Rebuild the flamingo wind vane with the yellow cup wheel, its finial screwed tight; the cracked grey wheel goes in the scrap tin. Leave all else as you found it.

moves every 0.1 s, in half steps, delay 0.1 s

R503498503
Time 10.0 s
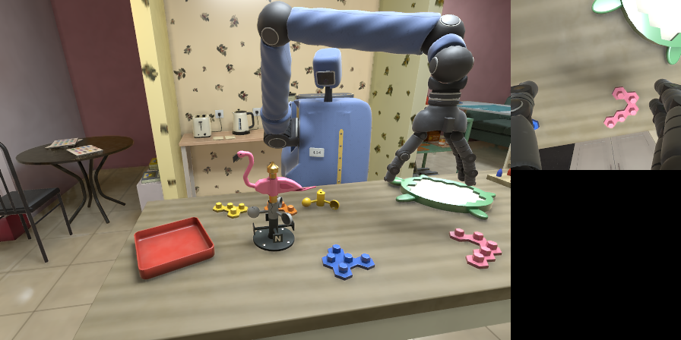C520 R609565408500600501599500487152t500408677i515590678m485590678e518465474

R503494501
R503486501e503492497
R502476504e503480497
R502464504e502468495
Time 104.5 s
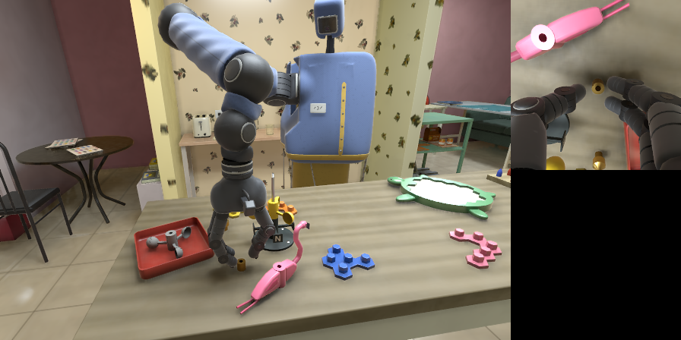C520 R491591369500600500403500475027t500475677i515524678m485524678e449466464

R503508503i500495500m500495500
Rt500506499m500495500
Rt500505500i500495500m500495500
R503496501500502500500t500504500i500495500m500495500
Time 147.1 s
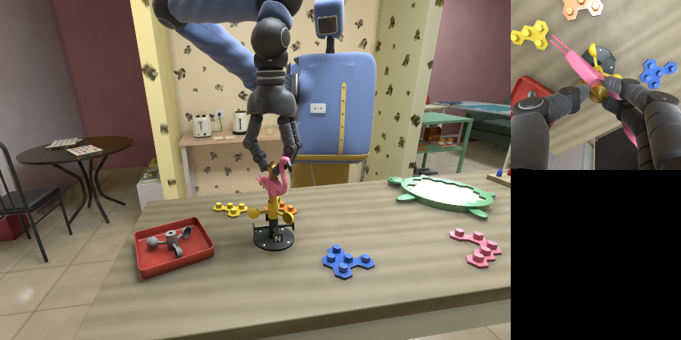C520 R509550396500600500577500437015t500481676i515519678m485519678e441450480

R503496503498592501500e499500498
R505496502498592501500
R505496502500592500500e504494500
R504496500500592500500e511484504
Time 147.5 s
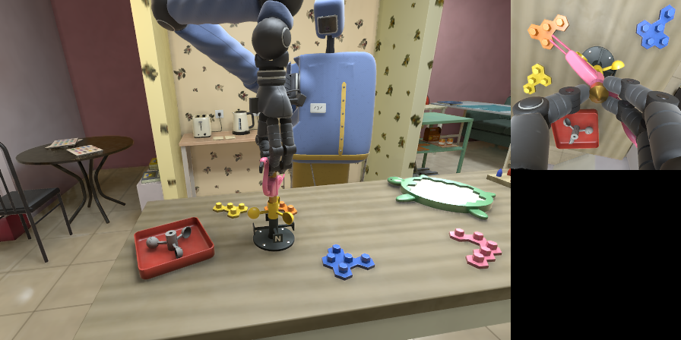C520 R509550397500600500530500404015t500481676i515519678m485519678e440450480

R505496502500592500500
R503496501500568500500e496510495
R503496501500532500500
hold
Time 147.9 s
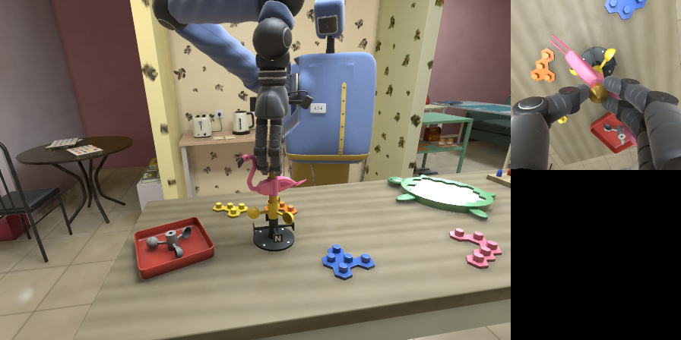C520 R510550396500600501469501405015t500481676i515519677m485519678e441449480

hold
R501496502500500500500t500510496i500493497m500492497e502494504
Rt500503499i500498499m500498499e504488505
Rt500499500i500501500m500501500
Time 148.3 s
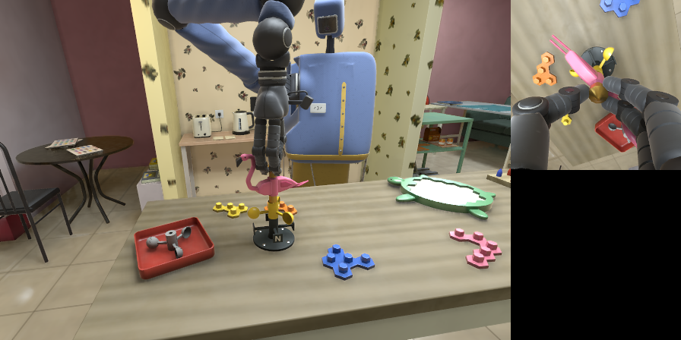C520 R510550396500600501465501406016t500480676i515519677m485519678e442448480

R503498503498498501500t500498500i500502500m500502500
Rt500497500i500504500m500503500
R503498503500492500500t500497500i500504500m500504500
R501498502500460500500i500504500m500504500
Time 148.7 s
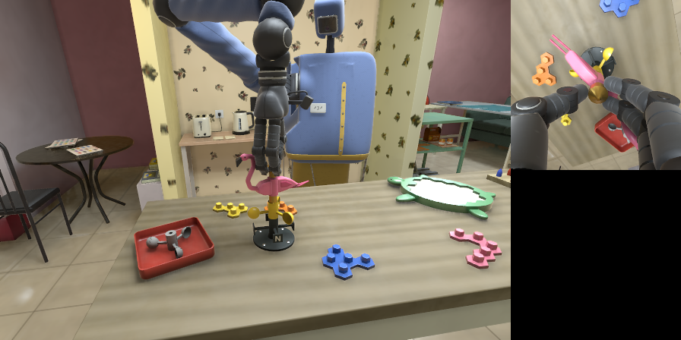C520 R510550396500600500466500406020t500478677i515521677m485521678e442447481

R501498502500424500500t500498500i500502500m500502500e509486505
R501496502501404502500t500498500
R503494503501398502500
R503496501500400500500e509484505
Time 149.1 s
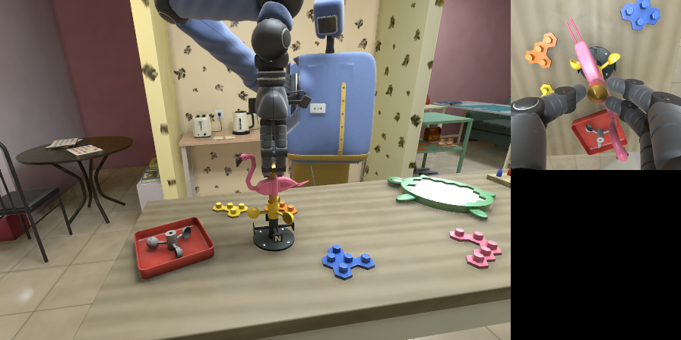C520 R509550396500600500511500401027t500475677i515524678m485524678e444444482

R500498500500400500500
R500496500500400500500e511480506
R503498501500400500500
R503496501498400501500e513480505
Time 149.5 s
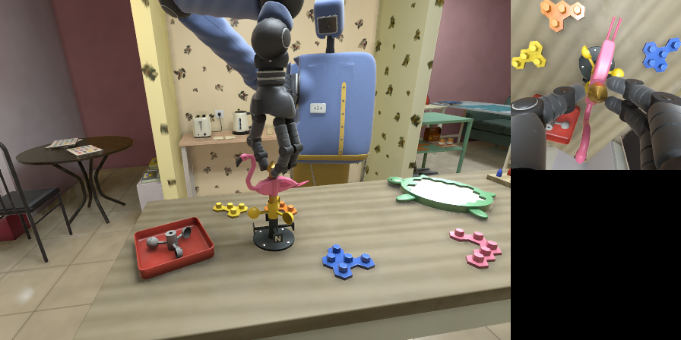C520 R509550396500600500575500433028t500474677i515524678m485524678e446440483

R503498501498400501500
R502496499501400502500e520478504
R502496499501400502500
R504496500500400500500e520478504
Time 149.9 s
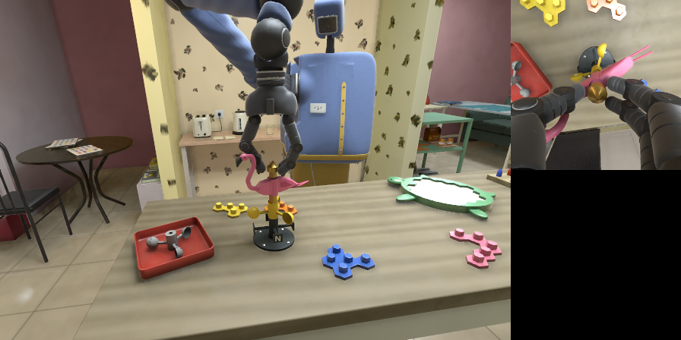C520 R509550396500600500600500500028t500474677i515524678m485524678e449435485

R504496500500400500500
R504496500498398501500
R505498502498396501500e524478505
R503496503501396502500
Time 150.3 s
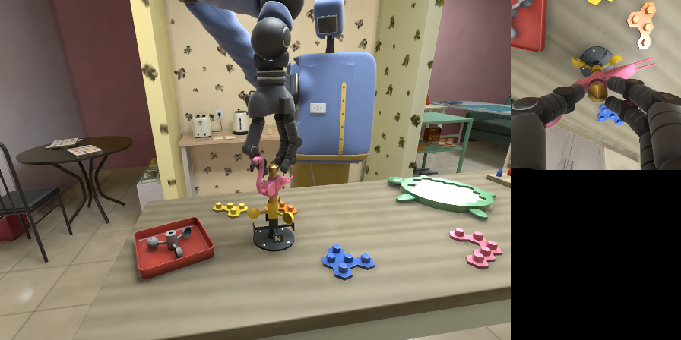C520 R509550395500600500574500567028t500474677i515524678m485524678e453430487

R505496502501396502500
R507496501500394500500e526476504
R505498502500394500500
R506496504498396501500
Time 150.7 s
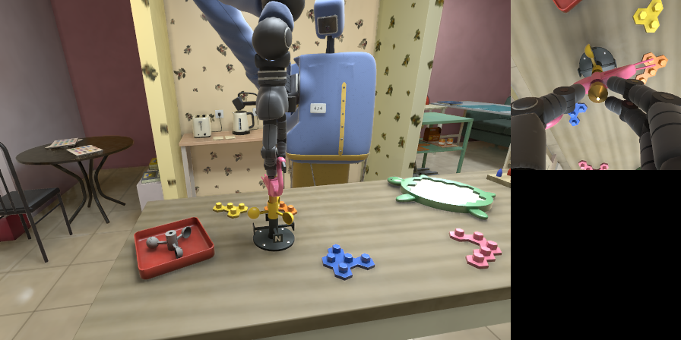C520 R510550395500600500508500600028t500474677i515524678m485524678e459424488

R506496504498396501500e529476506
R503496503500396500500
R503496503500398500500
R503496503500400500500e513492501
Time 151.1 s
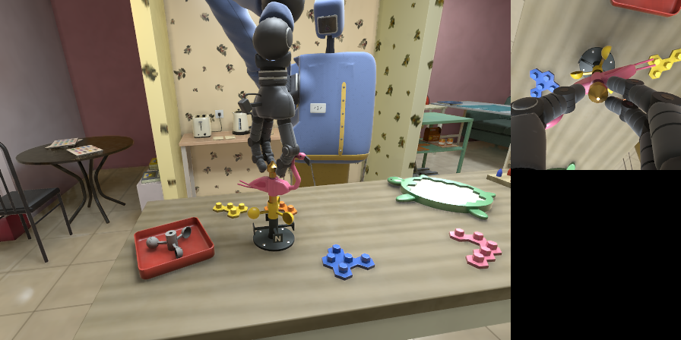C520 R510550395500600500437500577028t500474677i515524678m485524678e466418490

R502498505500400500500e505500498
R502498505500400500500e498504496
R502496505500400500500e498506495
R502496505499400503500e498506495
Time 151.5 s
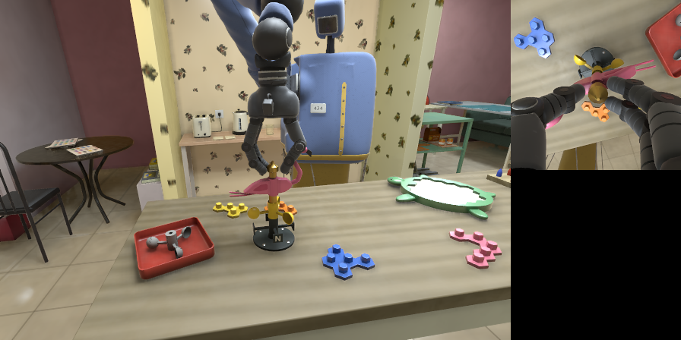C520 R510550396501600500401501516028t500474677i515524678m485524678e468416491

R502498505499400503500e498506495
R503498503500400500500e498506495
R503496503500412500500t500506500i500496501m500496501e495506494
R502496504500448500500e490512492
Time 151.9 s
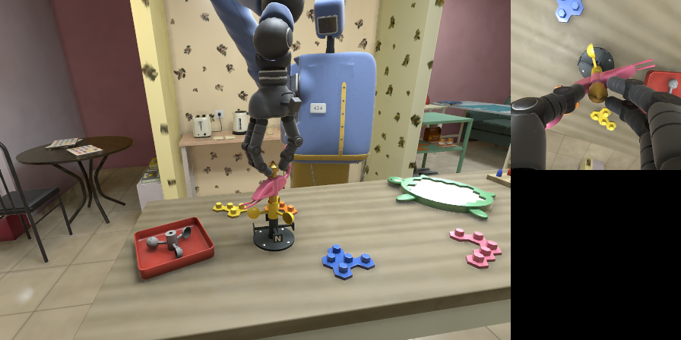C520 R510550396500600500416500446028t500474677i515524678m485524678e468416492

Rt500506500i500496500m500495500
R501500502500498500500t500506500i500494500m500494500e491514491
Rt500500499i500494500m500498500e494510492
R503498503t500503499i500499499m500498499
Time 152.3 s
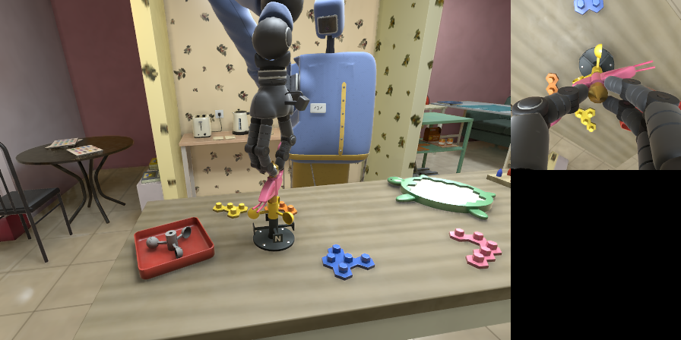C520 R510550396500600500431500428018t500479677i515520678m485520679e466417491

Rt500509496i500495497m500493497
R503498503500512500500t500514495i500493496m500490496e483520488
R504498500500550500500i500492497e448554477
R503498501500586500500
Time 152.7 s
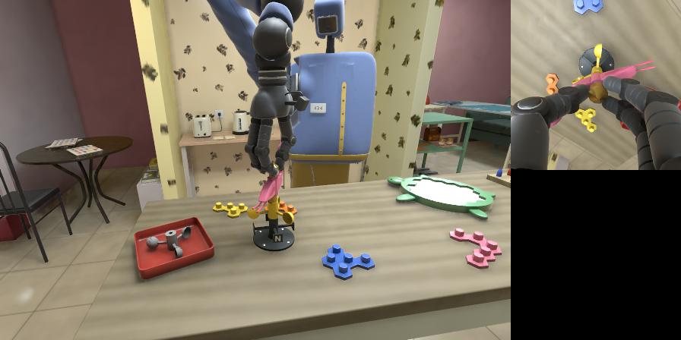C520 R510550396500600500429500430017t500480676i515519678m485520678e465418491

R502498499500604500500t500513495i500490497m500489496
R504498500500606500500t500516494i500489497m500488496
R504496500500606500500
R502498499500606500500i500489496
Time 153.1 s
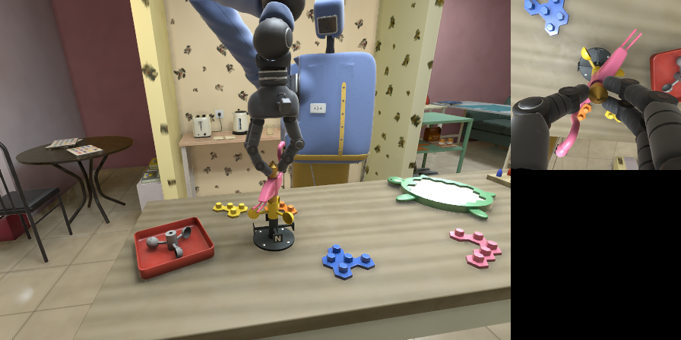C520 R510550396500600500400500490016t500481676i515519678m485519678e455428487

R502498499500604500500
R503498501500604500500e481530487
R503496501500604500500
R501496502500602500500
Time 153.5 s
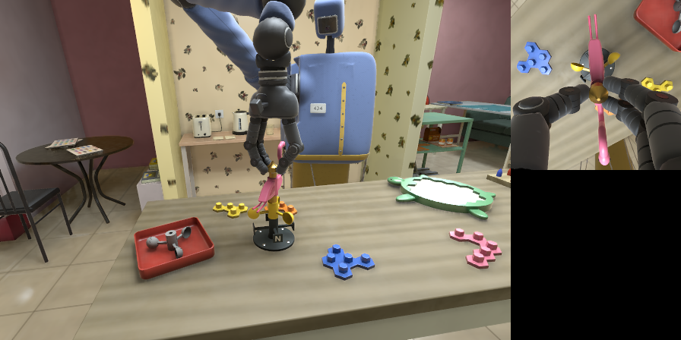C520 R510550395500600500421500562015t500481677i515519678m485519678e451434485

R501498502499600498500e482530489
R501496502500600500500
R501496502500600500500
R503498501500600500500e486528489
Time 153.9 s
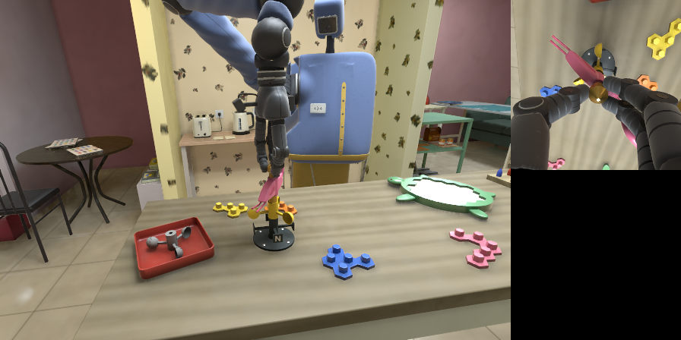C520 R509550395500600500483500599015t500481677i515519678m485519678e447439483

R502496504498600501500
R502496504498600501500
R502498504500600500500e487524491
R502498504499600498500
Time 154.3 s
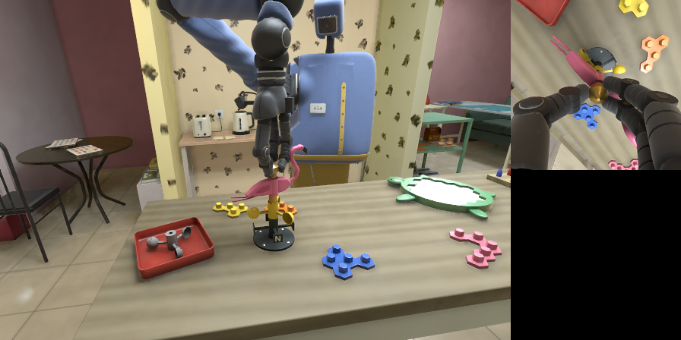C520 R509550395500600500553501585015t500481677i515519678m485519678e444444482

R503496503500600500500e490522492
R503496503500600500500
R503496503500600500500e492522493
R503498503500600500500
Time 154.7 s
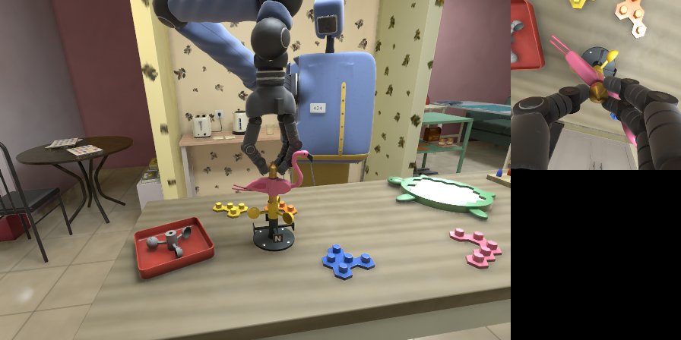C520 R509550396500600500596500528015t500481677i515519678m485519678e442448480

R503496503500598500500e501498502
R503496503498596501500e504486505
R505496502498594501500
R503496503499592498500e493516494
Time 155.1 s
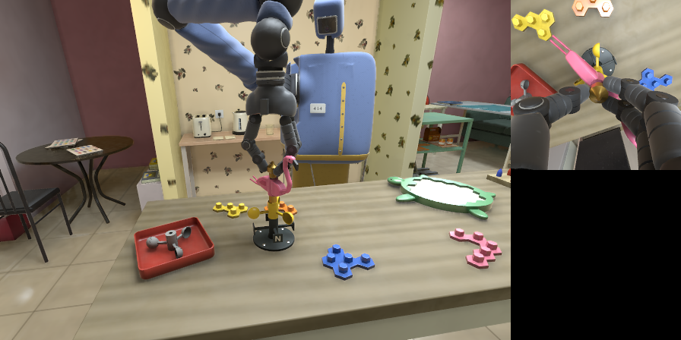C520 R509550396500600500591501458015t500481677i515519678m485519678e442448481

R503496503499592498500e495512498
R505496502500594500500e499504498
R505496502500598500500
R505496502498598501500e500500500
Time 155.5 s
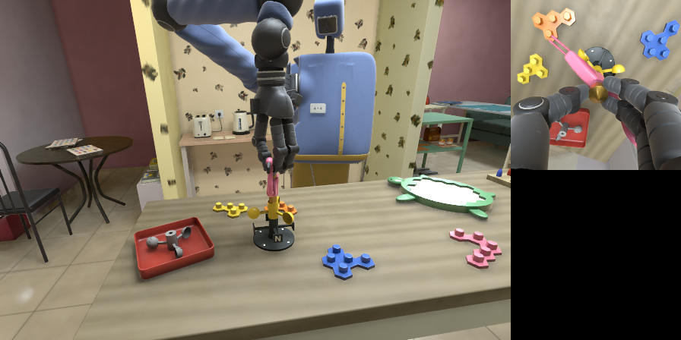C520 R509550396500600501545500411015t500481677i515518678m485519678e441450480

R505496502498596501500e507484506
R505496502500592500500
R503496501499562498500e497506497
R503496501499526498500
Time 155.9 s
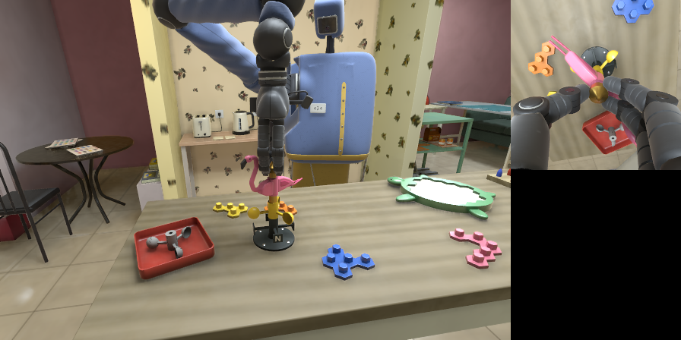C520 R510550397500600501477501403015t500481677i515519678m485519678e442449480

hold
hold
Rt500513495i500491497m500489496e504496500
R503498501499500503500t500506498i500496499m500495499
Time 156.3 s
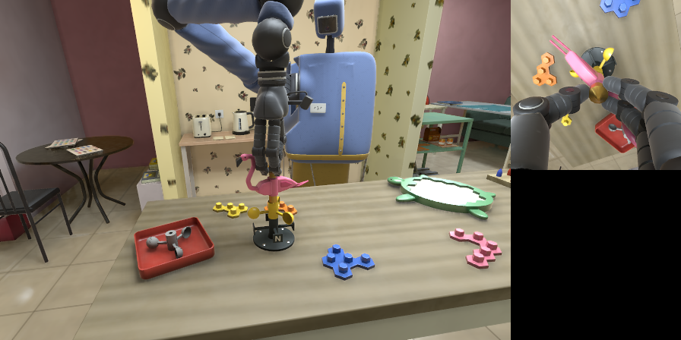C520 R510550396501600501466501406015t500481677i515519678m485519678e441449480

Rt500499500i500501500m500501500e505492502
R501498502500498500500t500498500i500502500m500502500
Rt500497500i500503500m500503500
R501498502500494500500t500497500i500504500m500504500
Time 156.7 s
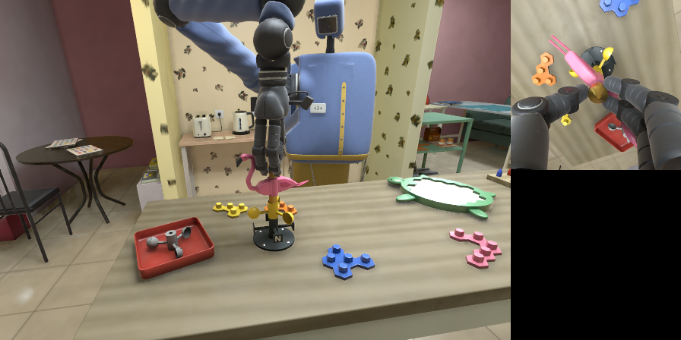C520 R510550396500600500466500406019t500479677i515520678m485520679e442447481

R502498504500460500500t500495500i500505500m500504500e505492502
R502498504500424500500i500503500
R503496503500404500500t500498500e509482505
R503496501500400500500
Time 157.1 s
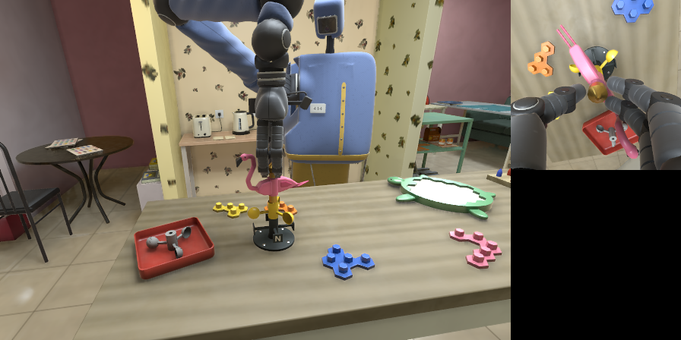C520 R509550396500600501493501400028t500474677i515525678m485525678e443446482

R501496502498400501500e511482506
R500498500498400501500
R500496500501400502500
R502496499501400502500e516480502
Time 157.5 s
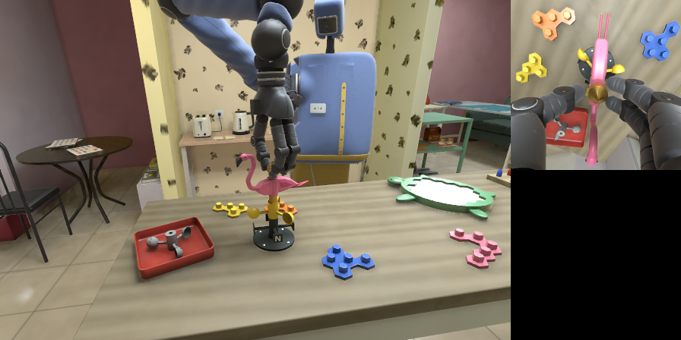C520 R509550396500600500561500421029t500473677i515525678m485525679e445441483

R503496501500400500500
R504496500500400500500e514478507
R503498501500400500500
R504496500498400501500e520478504
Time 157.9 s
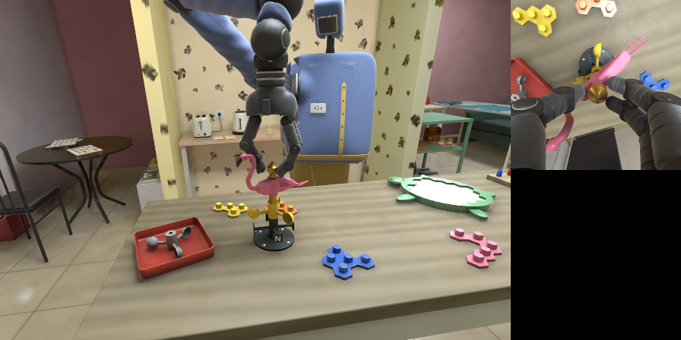C520 R509550396500600500598500482029t500473677i515525678m485525679e448437485

R504498500498400501500
R503496501499400503500
R503496501501398502500e523478503
R504496500500396500500
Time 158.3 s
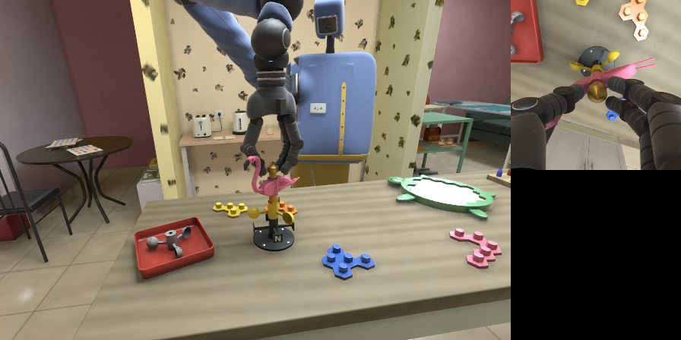C520 R509550395500600500580500559029t500473677i515525678m485525679e453430487

R507496501500396500500e527474506
R505498502500396500500
R505496502499396503500
R505496502498396501500e527476506
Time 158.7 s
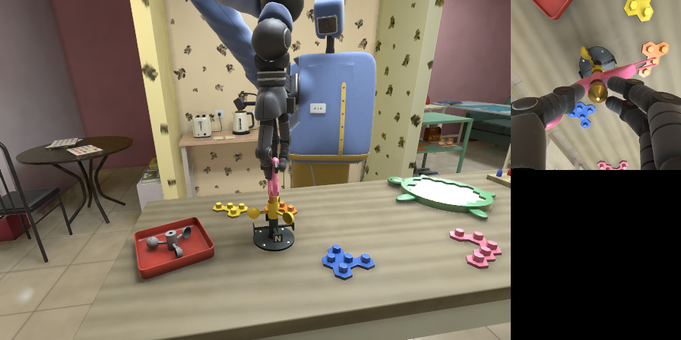C520 R509550395500600500527500596029t500473677i515525678m485525679e458425488

R506496504500394500500
R504496505500394500500
R503496503500396500500e533476505
R503498503500400500500
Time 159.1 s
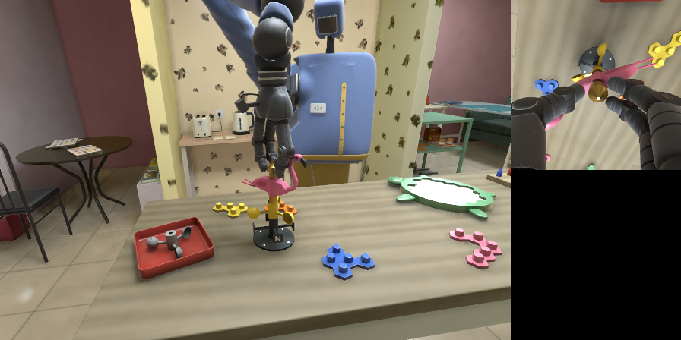C520 R510550395500600500452500588029t500473677i515525678m485525679e464420490

R504496505498400501500e515490500
R504498505498400501500e498504496
R502496504500400500500e496506495
R502498504501400502500e499506494
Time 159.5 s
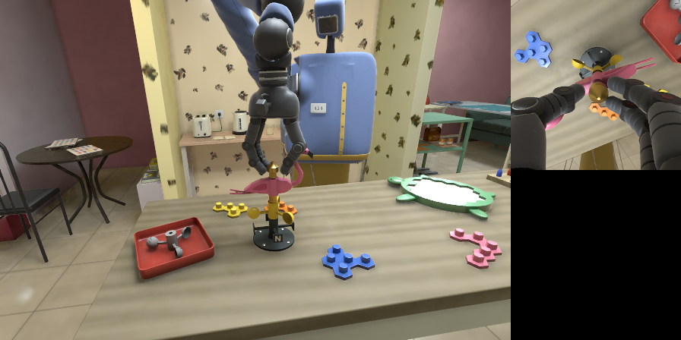C520 R510550396500600500406500533029t500473677i515525678m485525679e468416491

R504496505501400502500e498504495
R504496505500400500500e498506495
R502496505500400500500e497504497
R500498504500412500500t500506500i500495500m500494500e496508495
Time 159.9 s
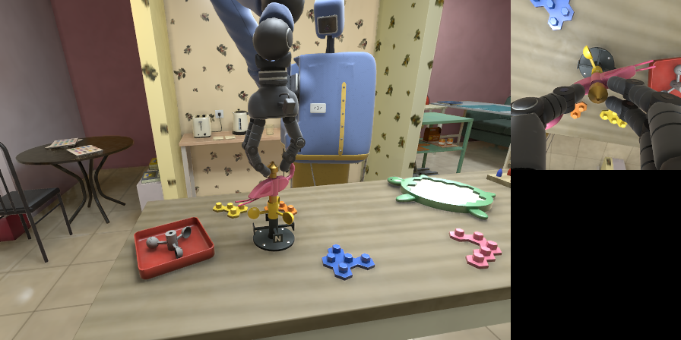C520 R510550396500600500407500462029t500473677i515525678m485525679e468416491

R502498504500448500500e490512492
R503498503500482500500t500506500i500495500m500494500e486516489
Rt500506499i500495500m500494499
Rt500501499i500498500m500499499
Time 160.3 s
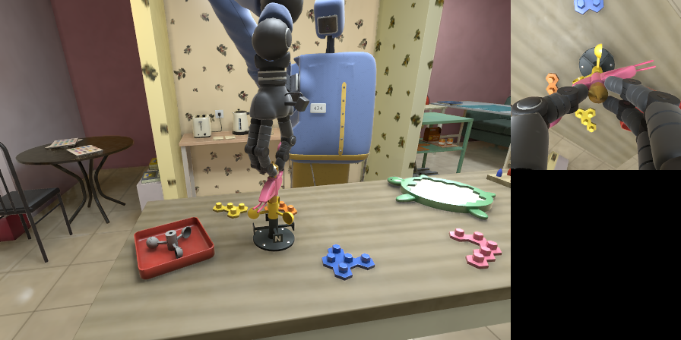C520 R510550396501600500431501428020t500478677i515521678m485521679e466417491

Rt500506497i500497498m500495498
Rt500512496i500493497m500491497
R503498501500512500500t500517493i500488495m500486495e482520489
R504496500500550500500e446554478
R502496499500586500500t500515494
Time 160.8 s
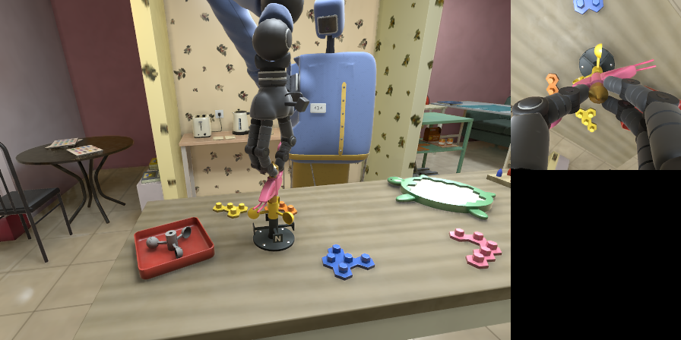C520 R510550396500600501428501430016t500481676i515519678m485519678e465418491

R502496499500604500500
R504496500500606500500m500488496
R504496500500606500500i500490497
R504496498500606500500
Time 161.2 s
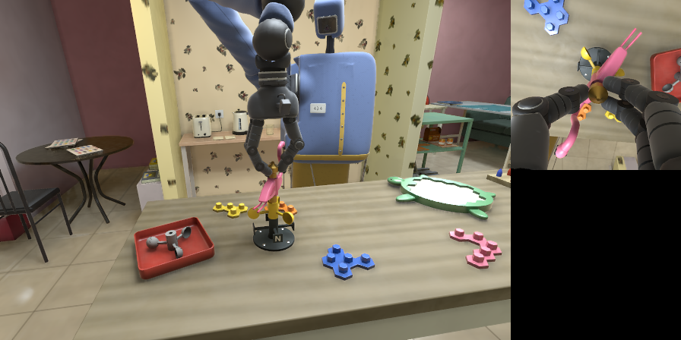C520 R510550396501600500400501490015t500480676i515519677m485518678e455428487

R502496499500604500500
R502496499500604500500e483530486
R502496499498604501500
R503496501498602501500
